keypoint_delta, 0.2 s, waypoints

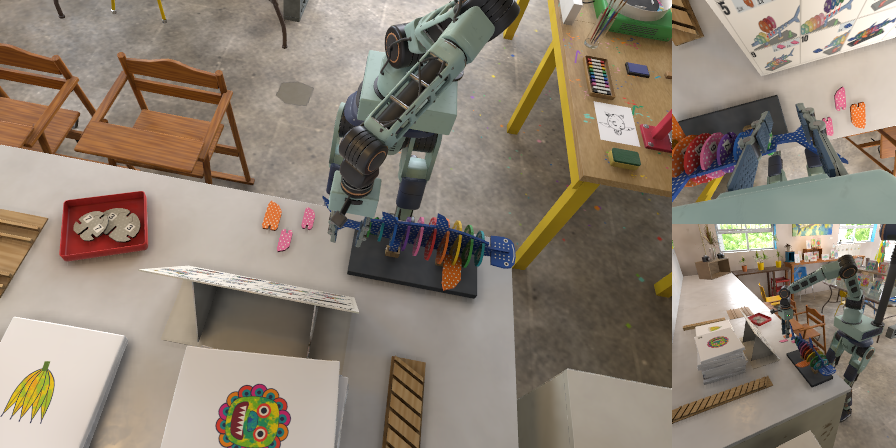R 104 926 576, 0 100 -2, -99 0 17, 44. Base. Camera 1100, 7 83 55, 100 -9 0

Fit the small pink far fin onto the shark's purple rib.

R449510521498500502498500502 B500500500
